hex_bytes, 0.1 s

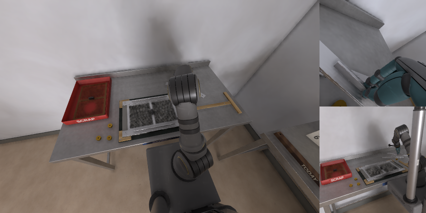R 217 556 585, 3 100 1, 72 -3 70, 0, tips 13 34 104, 21 43 106, 5 44 105. Base. Head -12 54. Camera 629, 0 81 58, 100 0 0

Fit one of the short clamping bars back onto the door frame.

79B7127F87CD7F38E7FFF800800800800800800800800800800800800800800
